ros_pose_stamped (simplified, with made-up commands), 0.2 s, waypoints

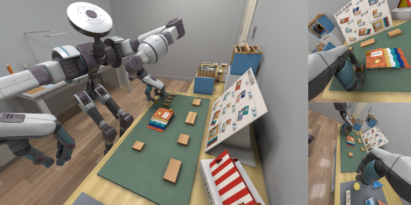R 697 -532 224, -1 -1 -100, 34 94 -1, 4, tips 22 46 153, 29 71 155, 6 70 154. L 612 15 69, 1 -1 -100, -84 -54 0, 7, tips 25 -38 133, 27 -75 135, 9 -56 79. Camera 1048 -542 506, -54 65 -53, 80 60 -7
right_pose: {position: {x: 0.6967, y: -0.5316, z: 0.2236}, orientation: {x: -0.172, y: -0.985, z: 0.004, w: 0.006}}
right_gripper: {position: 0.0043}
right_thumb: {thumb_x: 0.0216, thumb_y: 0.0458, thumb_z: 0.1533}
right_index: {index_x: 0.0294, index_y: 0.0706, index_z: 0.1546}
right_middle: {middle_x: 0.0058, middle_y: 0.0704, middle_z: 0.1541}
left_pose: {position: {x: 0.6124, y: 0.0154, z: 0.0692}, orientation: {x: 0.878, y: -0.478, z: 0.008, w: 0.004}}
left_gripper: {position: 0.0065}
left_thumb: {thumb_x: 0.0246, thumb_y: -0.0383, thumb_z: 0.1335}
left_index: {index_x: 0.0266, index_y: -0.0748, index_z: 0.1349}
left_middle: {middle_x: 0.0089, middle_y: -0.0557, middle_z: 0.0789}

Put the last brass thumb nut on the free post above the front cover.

right_pose: {position: {x: 0.6966, y: -0.5316, z: 0.2238}, orientation: {x: -0.172, y: -0.985, z: 0.003, w: 0.006}}
right_gripper: {position: 0.0036}
right_thumb: {thumb_x: 0.0214, thumb_y: 0.0455, thumb_z: 0.1535}
right_index: {index_x: 0.0294, index_y: 0.0701, index_z: 0.1547}
right_middle: {middle_x: 0.0058, middle_y: 0.0698, middle_z: 0.1540}
left_pose: {position: {x: 0.6186, y: 0.0105, z: 0.0662}, orientation: {x: 0.933, y: -0.359, z: 0.002, w: 0.000}}
left_gripper: {position: 0.0000}
left_thumb: {thumb_x: 0.0254, thumb_y: -0.0439, thumb_z: 0.1316}
left_index: {index_x: 0.0269, index_y: -0.0695, index_z: 0.1328}
left_middle: {middle_x: 0.0089, middle_y: -0.0559, middle_z: 0.0790}
